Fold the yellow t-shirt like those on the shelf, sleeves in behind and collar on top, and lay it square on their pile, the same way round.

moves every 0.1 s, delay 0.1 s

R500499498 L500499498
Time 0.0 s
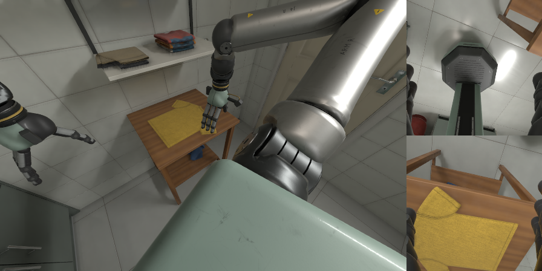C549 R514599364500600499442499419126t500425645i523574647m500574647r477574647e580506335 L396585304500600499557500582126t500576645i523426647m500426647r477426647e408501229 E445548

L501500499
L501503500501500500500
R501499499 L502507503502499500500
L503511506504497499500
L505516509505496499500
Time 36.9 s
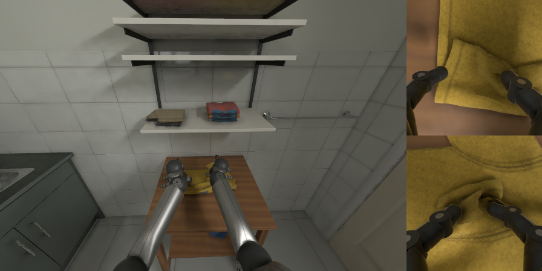C529 R521659409497582558600500506027t500477645i523603629m500522647r477603629e535624288 L467655390497589546600500505060t500539645i523404635m500462647r477397629e450628281 E497529

R500496512504500500500 L504489512
R499497511504500500500 L505489512
R499494509 L506488512
R501480501 L504489511
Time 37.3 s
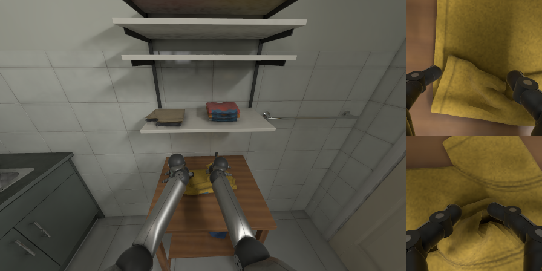C529 R520657415497579562600500506027t500477645i523603629m500522647r477603629e534621290 L469651396497589546600500505071t500545645i523404635m500456646r477397629e452623286 E497529

R503467492499500500500 L503491508
R502475492 L502494504
R501490496
hold
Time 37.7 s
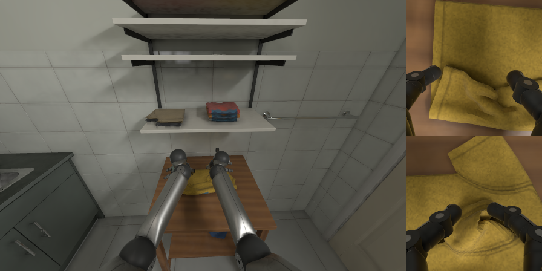C529 R521648413497579561600500506027t500477645i523603629m500522647r477603629e535620292 L470648399497589546600501505071t500545645i523404635m500456646r477397629e454619290 E497529

hold
R501499492498500500500t500498500m500501500 L501500495t500502500m500498500
R502498485497500500500t500495500m500505500 L502500490t500505500m500495500
R503498479495500500500t500491500m500508500 L503500485t500508500m500491500
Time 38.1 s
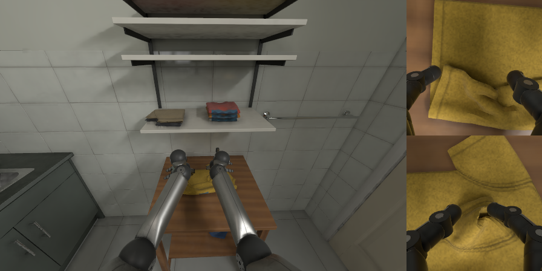C529 R521648411497580560600500505028t500476645i523603629m500522647r477603629e535621291 L470648398497589546600501505073t500546645i523404635m500456647r477397629e454620289 E497529

R504498477494500500500t500489500m500511500 L503501484t500511500m500489500
R504498476494500499500t500488500m500512500 L503501484t500510500m500490500
R503499476493500499500t500488500m500512500 L503502484m500494500
R503499479494500500500t500487500m500512500 L503501486
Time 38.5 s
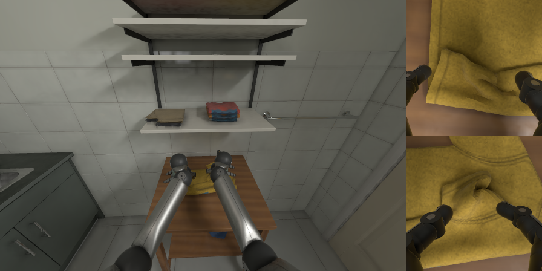C529 R522648402497585553600500506050t500466645i523603629m500534647r477603629e540624290 L471649392497589546600501505094t500556645i523404635m500444647r477397629e451623286 E497529

R503498483495500500500m500509500 L502501488
R501499489 L501500493
hold
hold
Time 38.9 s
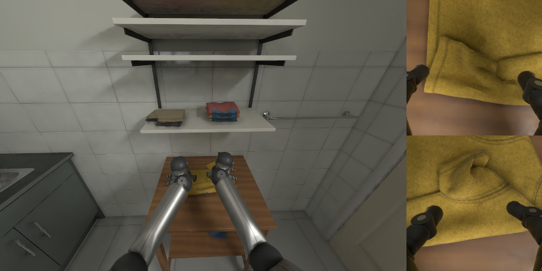C529 R523648396497588548600500505070t500455645i523603629m500544647r477603629e544626289 L472650388497589546600501505098t500558645i523404635m500443647r477397629e449626284 E497529

hold
R500504499t500498500m500502500 L500503499t500497500i500494494m500501500
R500510500t500496500m500504500 L500509498
R500514500499500500500 L499513498t500492500i500495496m500510501r500502502
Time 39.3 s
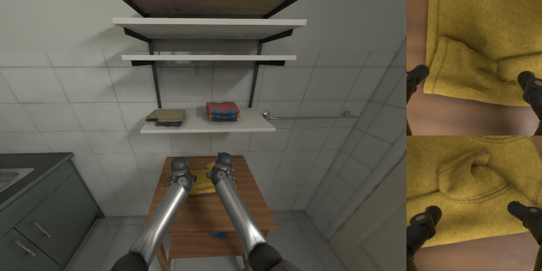C529 R523649396497588548600500506073t500454645i523603629m500545647r477603629e544626289 L472651388497589546600501505096t500557645i523403634m500443647r477397629e449626283 E497529

R501516500 L499516499t500499500i500494495m500501500r500501500
R501518500m500501500 L499516499t500499500i500495496m500503500
R500517500499500500500 L499516498t500492501i500499499m500514500r500503503
R500514500 L500514498t500502500i500499499m500499500r500498499
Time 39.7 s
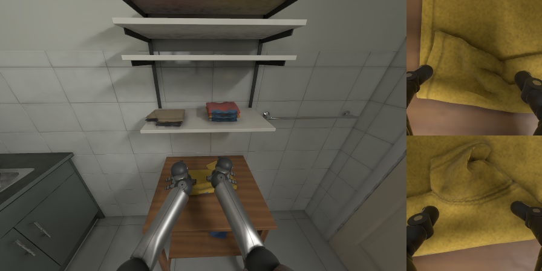C529 R523657396497588547600500505078t500451645i523603629m500547647r477603629e541627287 L472658388497589546600500505089t500554645i523398630m500447647r477399630e451628281 E497529

R501511499 L500511498t500502500
R500506496500501500500 L500506496500499500500t500504499m500492499
R500502493500502500500 L500502493500498500500
R501499491 L500499492
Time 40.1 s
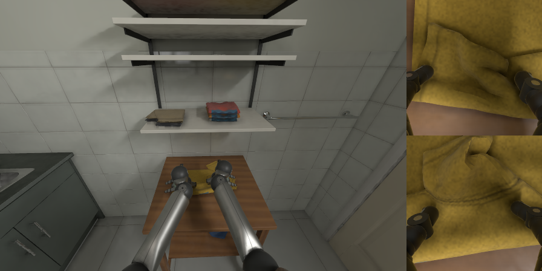C529 R523661396498589546600500505079t500451645i523603629m500547647r477603629e539627285 L472662387497589546600500506090t500555645i523398630m500447647r477397629e453629278 E497529

R501499490500501500500 L500499492500499500500
R501498491500502500500 L500498492500498500500
R501499491 L500499492
R500499491500501500500 L500499493500498500500
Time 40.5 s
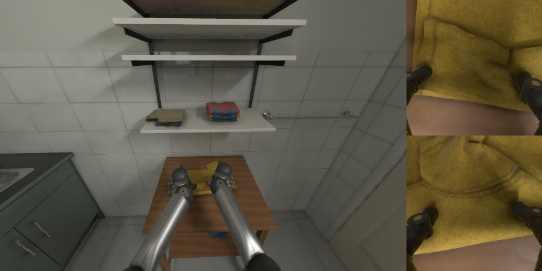C529 R524661392499589546600500502079t500451645i523603629m500547647r477603629e541629283 L472662384496589546600500508091t500555645i523398630m500446646r477397629e451631277 E497529

R500500491500502500500 L501499492
R500499491 L500499492500499500500
R501499491500502500500 L500499492500499500500
R501499491 L501498492500498500500
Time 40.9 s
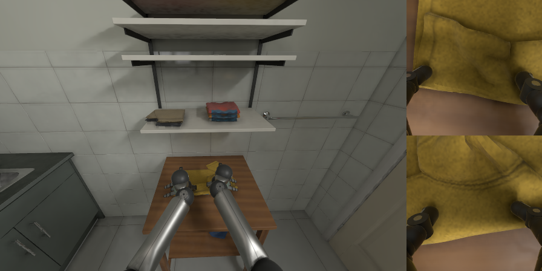C529 R524661389500589546600500500079t500451645i523603629m500547647r477603629e544631282 L472663381495589546600500510091t500555645i523398630m500446646r477397629e449632276 E497529

R500499491500501500500 L501499492
R500499490500501500500 L500499493500498500500
R501499491500502500500 L500499493
R501499494
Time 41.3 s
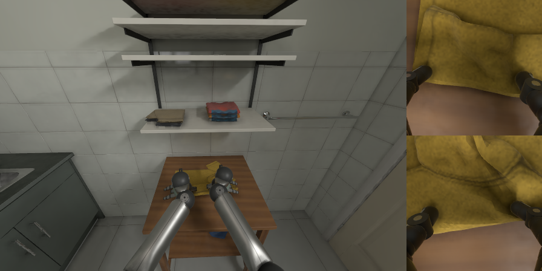C529 R524661385501589546600500498079t500451645i523603629m500547647r477603629e547633280 L472662378494589546599500513091t500555645i523398630m500446646r477397629e447632275 E497529

L500499497
hold
L500499499
hold
hold
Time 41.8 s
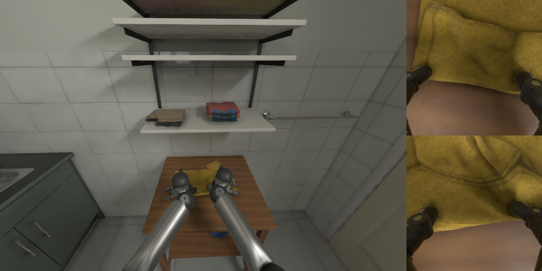C529 R524661384501589546600500497079t500451645i523603629m500547647r477603629e548633280 L472662378494589546599500513091t500555645i523398630m500446646r477397629e446633275 E497529

R500499496500499500500 L500499497
R500499493500498500500 L500499495500501500500
R501500491500498500500 L500499494
R501499492500498500500 L500499495500501500500
R501499492 L500499495500502500500
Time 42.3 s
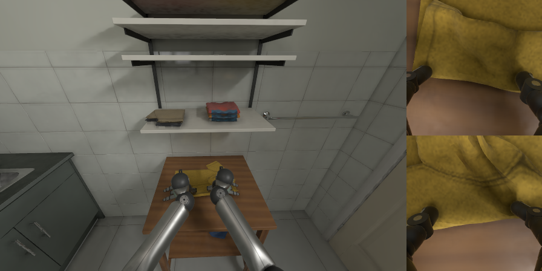C529 R524661382500589546600500499079t500451645i523603629m500547647r477603629e549634278 L472662376494589546599500512091t500555645i523398630m500446646r477397629e445633274 E497529

R500500492500498500500 L500499494
R500500491 L500499494
R500499491500498500500 L500499495500501500500
R501499492500498500500 L500499495500502500500
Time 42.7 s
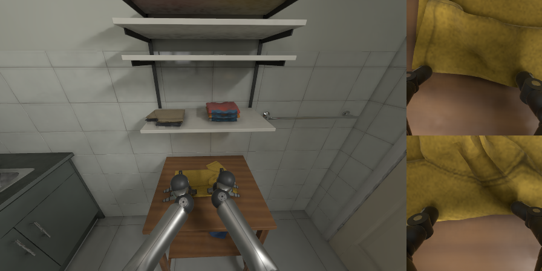C529 R524662379499589546600500502079t500451645i523603629m500547647r477603629e551636276 L472662374495589546599500510091t500555645i523398630m500446646r477397629e444634273 E497529

R501499493500498500500 L500499495
R501495495 L499495496
R501490497 L499491498
R501488499 L499489499
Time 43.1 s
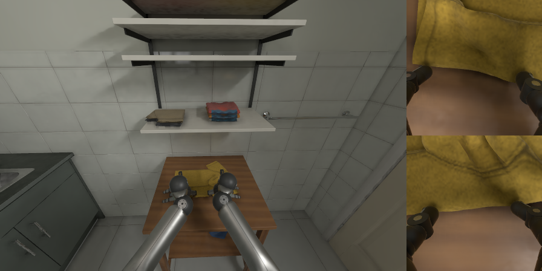C529 R525661376498589546600500504079t500451645i523603629m500547647r477603629e552637274 L472662373496589546600500508091t500555645i523398630m500446646r477397629e442635272 E497529

R502488500 L499489499
R503486504501500500500 L497487501501501500500
R504483508502500500500 L495484502502501500500
R505480511503500500500 L494481503503501500500
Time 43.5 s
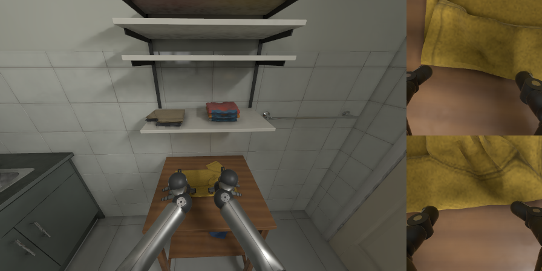C529 R525656377498588547600500504079t500451645i523603629m500547647r477603629e555635277 L472657373496589546600500508091t500555645i523398630m500446646r477397629e440633274 E497529

R506477513503500500500 L493478504503501500500
R506476514503499500500 L492477505503501500500
R507476514503499500500 L493477505503501500500
R506478512503500500500 L494480504503501500500
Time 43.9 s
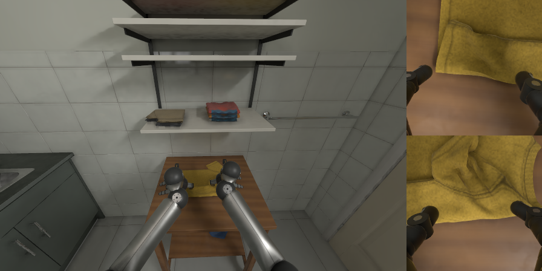C529 R528647383497586550600500505079t500451645i523603629m500547647r477603629e556632282 L469649375497587550600500507091t500555645i523398630m500446646r477397629e436632277 E497529

R505482510 L494483503503501500500
R502490505501500500500 L497490500
L499496499
R500498499501500500500
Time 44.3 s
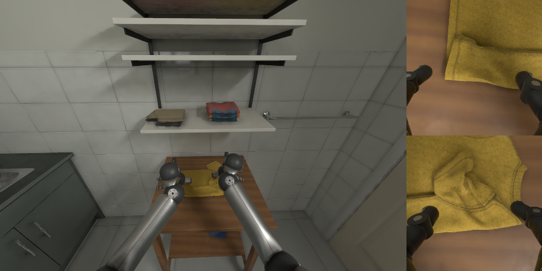C529 R530640388497585553600500505079t500451645i523603629m500547647r477603629e556630286 L466642377497585553600500505091t500555645i523398630m500446646r477397629e434630278 E497529

hold
R500500498 L501500499
R498507497499500500500 L503507500499500500500
R496515496498500500500 L504514501498500500500
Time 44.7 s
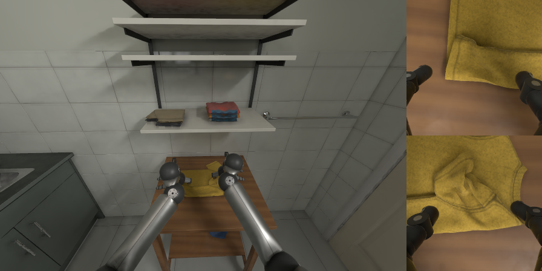C529 R530640388497585553600500505079t500451645i523603629m500547647r477603629e556630286 L467642377497585553600500505091t500555645i523398630m500446646r477397629e434630278 E497529

R494521495498500500500 L506520502497500500500
R493525493497500500500 L507523503497500500500
R493526493497500500500 L507524504497500500500
R494526493497500500500 L507524504498500500500
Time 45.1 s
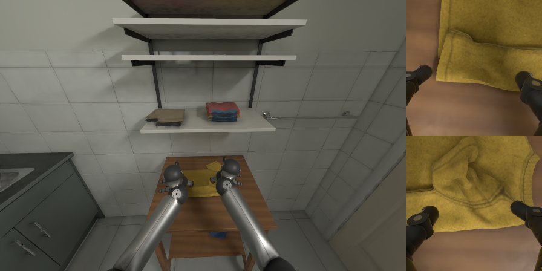C529 R528648386497587550600500505079t500451645i523603629m500547647r477603629e552632282 L469650378497587549600500505091t500555645i523398630m500446646r477397629e441632277 E497529

R494522494498500500500 L506521502498500500500
R495518495498500500500 L505517501498500500500
R497512497 L503510501
R499506499 L501506500
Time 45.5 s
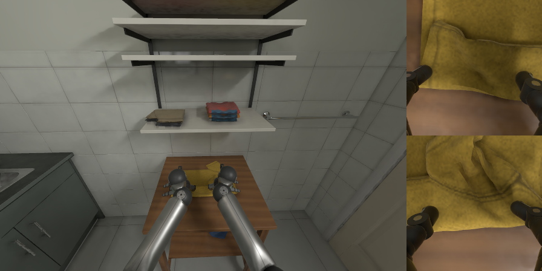C529 R525659383497589546600500505079t500451645i523603629m500547647r477603629e548634278 L472660380498589546600500505091t500555645i523398630m500446646r477397629e448633275 E497529

R500504499 L500504499
R500504499 L500504499
R500504499 L500504499
R500503499 L500503499
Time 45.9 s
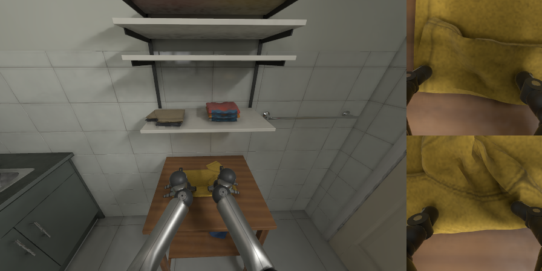C529 R525662383497589546600500505079t500451645i523603629m500547647r477603629e546634277 L472663380498589546600500505091t500555645i523398630m500446646r477397629e450633274 E497529

L500501499
R500500498 L499500498
R500500494 L500500494
R501500490 L500500490
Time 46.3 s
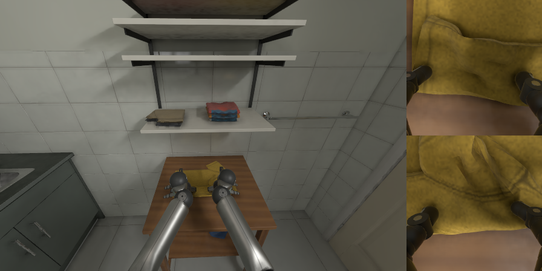C529 R525663383497589546600500505079t500451645i523603629m500547647r477603629e545635277 L472664380498589546600500505091t500555645i523398630m500446646r477397629e450633273 E497529

R501499488 L500500487
R501499487 L500500487
R500500487 L500500487
R501500489 L501500488m500500501
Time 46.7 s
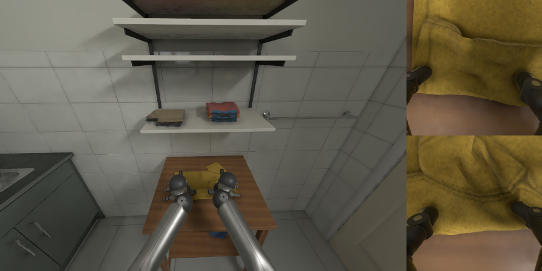C529 R525663379498589546600500505079t500451645i523603629m500548647r477603629e549637274 L472664376497589546600500505091t500555645i523398630m500446646r477397629e447635271 E497529

R500500493
L500500497
Lm500501500
hold
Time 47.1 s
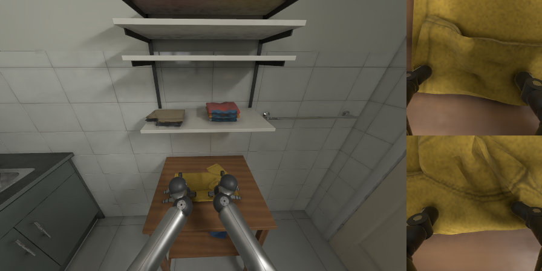C529 R525663376497589546600500505079t500451645i523603629m500548647r477603629e551638273 L472664373497589546600500505091t500555645i523398630m500446647r477397629e445636270 E497529

hold
Rt500499499
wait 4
Rt500500501 Lt500500501
hold
hold
Rt500501500
R500499498 L501500498
R501499494 L501500494
R501500489 L501500489
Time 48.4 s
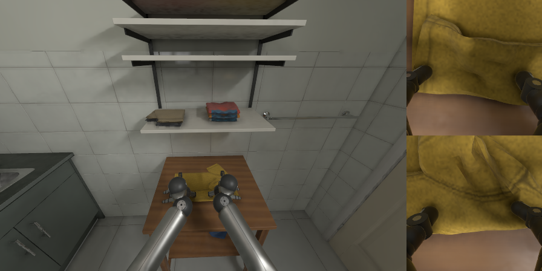C529 R525663376498589546600500505079t500451645i523603629m500548647r477603629e551638273 L472664372498589546600500505091t500555646i523398630m500446647r477397629e445636270 E497529

R501500485 L500500486t500500499
R501499484 L500500485
R501500485 L501500485
R500500486 L501500485
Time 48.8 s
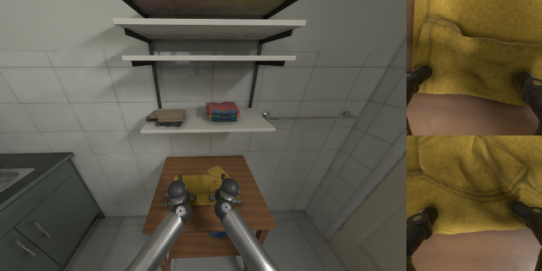C529 R526663370498588547600500505079t500451645i523603629m500548647r477603629e556639270 L472664367498589546600500505091t500556645i523398630m500447647r477397629e441637268 E497529

R500500486 L501500485
R501500485 L500500485t500499500
R501500485 L500500485
R501500485 L501500485
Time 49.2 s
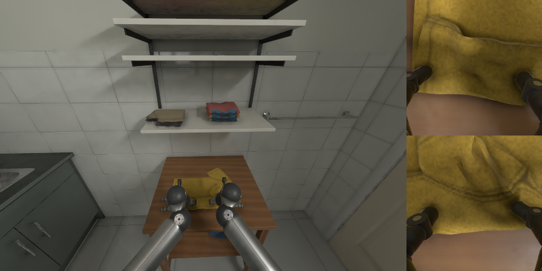C529 R526663364498588547600500505079t500451645i523603629m500548647r477603629e561640267 L473664361497589546600500505091t500555645i523398630m500447647r477397629e435638266 E497529

R501500485 L501500485
R501500485 L501500486
R501500485 L501500486
R501500485 L501500485
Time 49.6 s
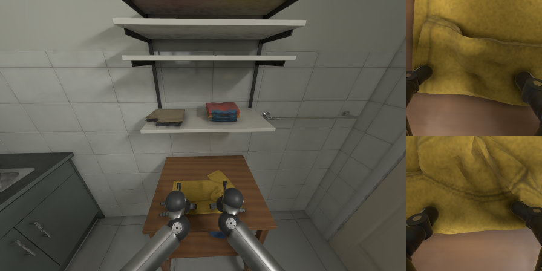C529 R526663358497588547600500505079t500451645i523603629m500548647r477603629e567641265 L473664355497589546600500505091t500555645i523398630m500447647r477397629e429638265 E497529

R501500485m500499500 L501500485
R501501485t500499500 L500500485
R500500485 L501500486t500499501
R500500485499500500500 L501500486
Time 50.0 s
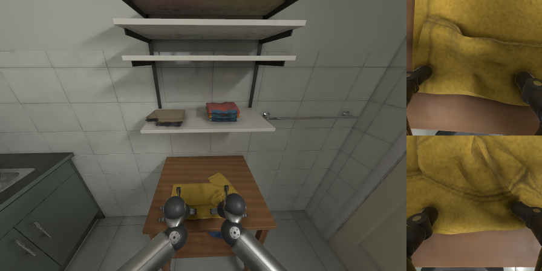C529 R527663353497588547600500506079t500450645i523603629m500547646r477603629e573640263 L473664349497589546600500505091t500555645i523398630m500447647r477397629e423637264 E497529

R501501489 L501500490
hold
L500500498
Rt500501500m500501500 L500500499
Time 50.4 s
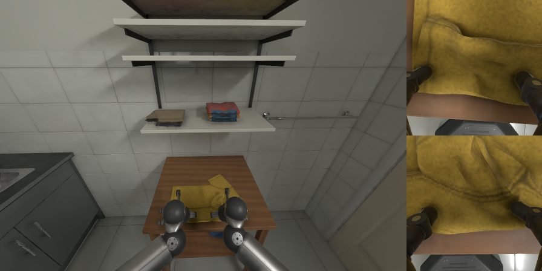C529 R527663349497589546600500506079t500450645i523603629m500547646r477603629e578640263 L474664346497589546600500505091t500555645i523398630m500447647r477397629e419636264 E497529

hold
R500499499 L500499500e503501496
R500494499e497495498 L500493500e503496496
R499486500e497487498 L500485499t500500499e503488497
R499477500e499480501 L500477499e501480500
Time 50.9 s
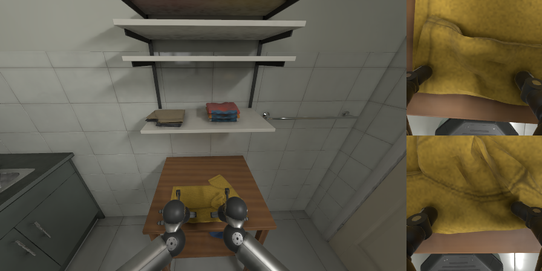C529 R527663349497589546600500506079t500450645i523603629m500547646r477603629e578640263 L474664346497589546600500505090t500555645i523398630m500447647r477397629e419636263 E497529

R500472499e502477504 L500473499e499477503
R500473499e502478503 L500474499e499477503
R500478499e499480501 L500478499e501480501
R500479500e498480500 L500479500e503481499
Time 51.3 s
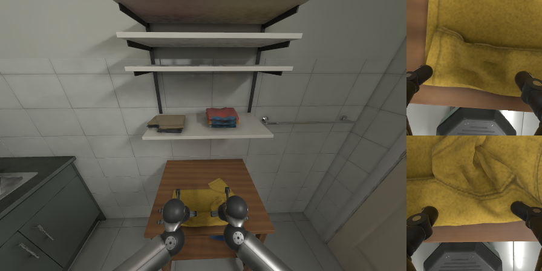C529 R527661349497589546600500506079t500451645i523603629m500548646r477603629e579639264 L474662346497589546600500505090t500555645i523398630m500447647r477397629e418636264 E497529

R500480499e498481499 L500480499e503481499
R499481499e497481497 L500481499e503481498
R500487499e493484493 L500486499e506484494
R500494499e494492495
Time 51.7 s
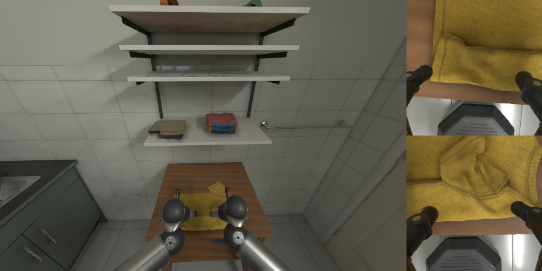C529 R527662349497589546600500506079t500451645i523603629m500548646r477603629e578639264 L473662346498589546600500505090t500555645i523398630m500447647r477397629e418636264 E497529

Re497499498
hold
hold
hold
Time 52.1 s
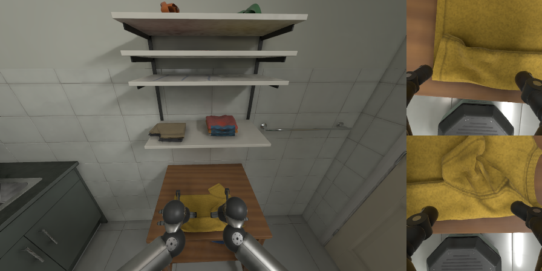C529 R527663349497589546600500506079t500451645i523603629m500548646r477603629e577640262 L474664346498589546600500505090t500555645i523398630m500447647r477397629e419637263 E497529

B502500500
B509500500
B521499500
B534497500
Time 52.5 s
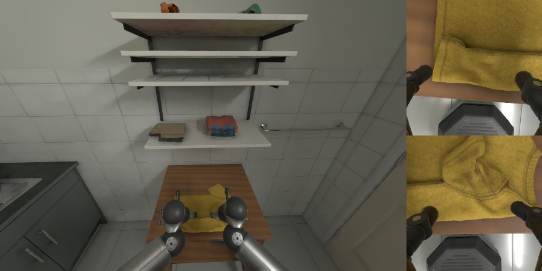C529 R527663350497589546600500506079t500451645i523603629m500548646r477603629e577640264 L474664346498589546600500505090t500555645i523398630m500447647r477397629e419637264 E497529

B544496500
B550496500
B551496499
B547497499
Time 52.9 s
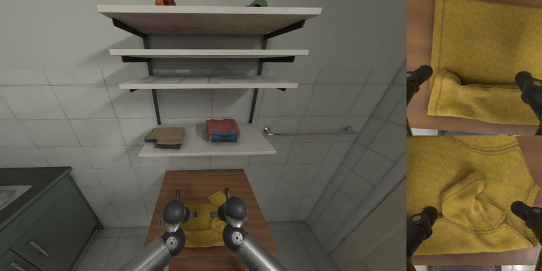C529 R527663350497589546600500506079t500451645i523603629m500548646r477603629e577640262 L473664346498589546600500505090t500555645i523398630m500447647r477397629e420637263 E497529

B540497500
B530498500
B517498500
hold
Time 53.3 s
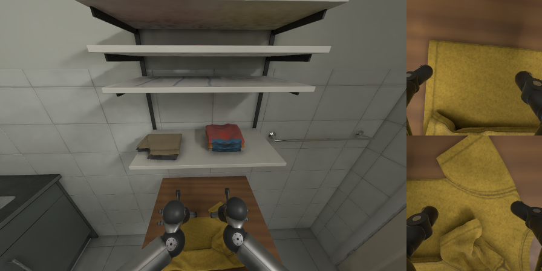C529 R527663348497589546600500506079t500451645i523603629m500548646r477603629e578640261 L474664345498589546600500505090t500555645i523398630m500447647r477397629e419636262 E497529

hold
hold
hold
hold
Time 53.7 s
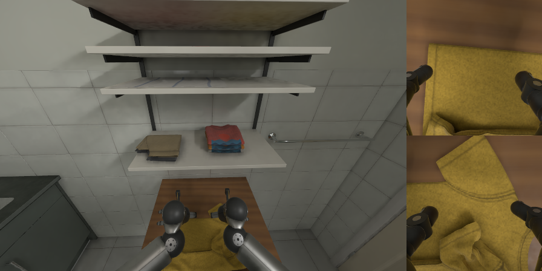C529 R527663349497589546600500506079t500451645i523603629m500548646r477603629e578640263 L473664346498589546600500505090t500555645i523398630m500447647r477397629e419637264 E497529

hold
hold
hold
hold
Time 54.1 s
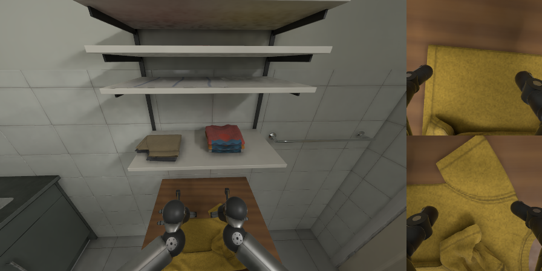C529 R527663349497589546600500506079t500451645i523603629m500548646r477603629e577640262 L474664346498589546600500505090t500555645i523398630m500447647r477397629e419637263 E497529

hold
R499500502499493498500t500503500m500496500 L498501500499504501500t500497501m500503500
R498501505499485497500t500506500m500493500 L496502500497508502500t500493501m500506500
R497502505498482496500t500509500m500490500 L495503500496509502500t500490500m500509500
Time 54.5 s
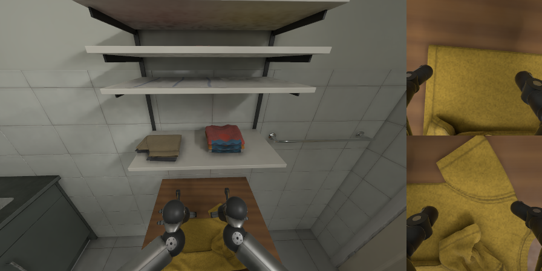C529 R527663350497589545600499509079t500451645i523603629m500547646r477603629e576640262 L473664346498589545600501503090t500555645i523398630m500447647r477397629e420637262 E497529

R497502505498483496500t500510500m500489500 L494502500496509502500t500490500m500511500
R498502506499483496500t500508500m500488500 L495502500497510502500t500492500m500512500
R499503506499483496500t500509500m500488500 L495503500497510502500t500494500m500512500
R499502505499483496500t500510500m500494500 L495503500497509502500t500495500m500512500
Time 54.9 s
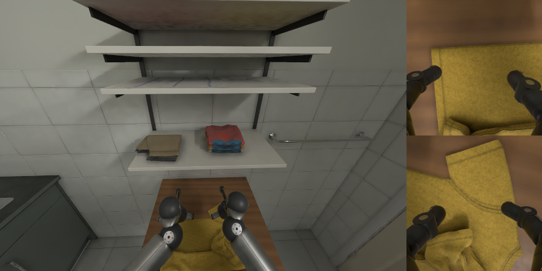C529 R526665352491591541593494535058t500460645i523603629m500535646r477603629e564643257 L471666346502592540599503488069t500545645i523398630m500458647r477397629e426640258 E497529

R498501505498483496500t500511500m500495500 L495503501497509503500t500494500m500512500
R498502505498483496500t500505500m500496500 L495502501496509503500t500492500m500505500
R498502506499483496500t500505500m500497500 L495502500496509502500t500490500m500505500
R498502506499483496500t500506499i500498502m500490498r500499501 L496502500497510502500t500488500m500503500
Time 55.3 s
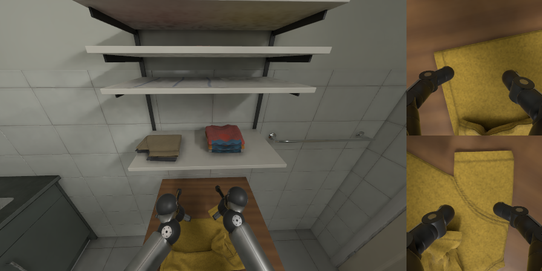C529 R525666355487593535581490558040t500470645i523603629m500528646r477603629e556643258 L469667347504594535596506474050t500539645i523398630m500471647r477397629e430641256 E497529

R498502505499482495500t500502500i500500501m500499500r500499500 L496503500497510502500t500494499i500501501m500513497r500501501
R498502505498483495500t500501500 L495502501497509502500t500499500i500500499m500501500r500501500
R498501506498483496500r500501499 L495502501496509502500t500498500m500499500
R498502506498483496500r500504496 L495502501496509503500t500497500i500499499r500499499
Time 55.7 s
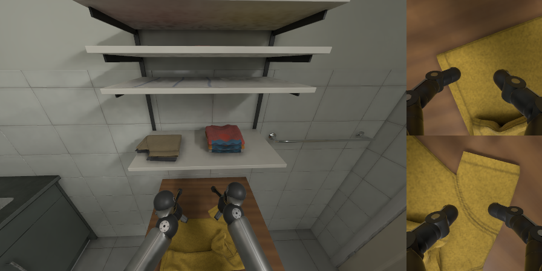C529 R524668357485595528562487577033t500473645i523603629m500524646r477600631e551642261 L467669347506595529591507460034t500531645i523398630m500479645r477398630e434642255 E497529

R498502506499483496500r500504496 L496502501497509502500r500496496
R498502505499483496500 L496503500497509502500r500496496
R498502505498483496500r500502498 L495503499497510502500
R498502505498483496500 L495502500497510502500r500496496
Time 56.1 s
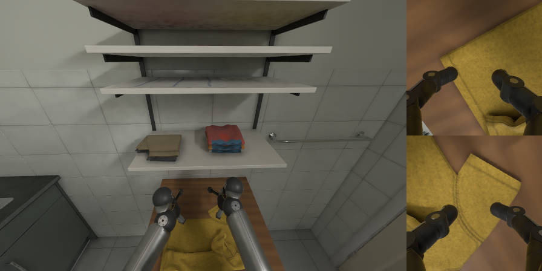C529 R523669360485596522539486591035t500473645i523602630m500525646r477600632e548641265 L465670348506597523585507447036t500528645i523397629m500474646r477400631e436642257 E497529

R498502505498483496500r500502498 L496502501496509502500r500496496
R498502506498483496500 L496502501496509503500r500496496
R498502506499483496500 L495502501497509503500
R498502505499483496500 L495503500497510502500
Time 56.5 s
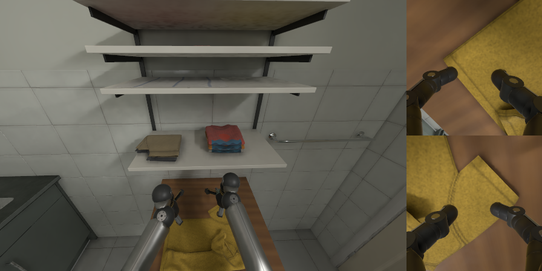C529 R522671363486598514514488598035t500473645i523602630m500525646r477598633e545638270 L463672348506598517576506435036t500528645i523397629m500474646r477400632e437641259 E497529

R498502505498482495500r500503498 L496502500497510502500
R498502506498482495500 L496502500496509502500
R498502505498483496500r500504496 L495503501496509502500
R498502505498483496500r500503497 L495503501497509502500
